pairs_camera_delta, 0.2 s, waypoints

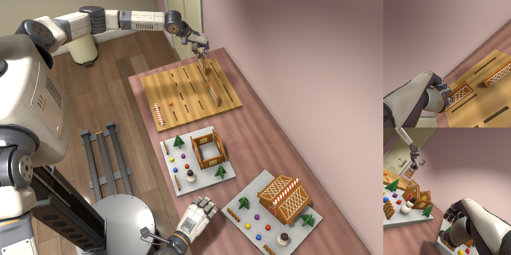R 36 269 988, 43 -3 90, 38 -90 -21, 30, tips 15 24 124, 21 69 126, 4 69 125, -12 70 122, -27 72 109. L 42 -336 1386, 6 58 81, -96 25 -10, 1, tips 15 -39 124, 21 -56 125, 4 -54 123, -10 -40 66, -21 -39 59. Base. Camera 1070, -7 -58 -81

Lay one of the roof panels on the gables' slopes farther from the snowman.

R: position x=+0 y=+0 z=+0 grip=+1 thumb thumb_x=+0 thumb_y=-1 thumb_z=+0 index index_x=+0 index_y=-1 index_z=+0 ring ring_x=+0 ring_y=+1 ring_z=+0 little little_x=+0 little_y=+0 little_z=+0 | L: position x=-1 y=+9 z=-42 rotation rx=-0.5 ry=+1.3 rz=+6.5 grip=-1 thumb thumb_x=-1 thumb_y=-11 thumb_z=-4 index index_x=+0 index_y=+4 index_z=-1 middle middle_x=+0 middle_y=+6 middle_z=-3 ring ring_x=+0 ring_y=+0 ring_z=-1 little little_x=+0 little_y=+0 little_z=+0 | base forward=+0 left=+0 turn_left=+0.0
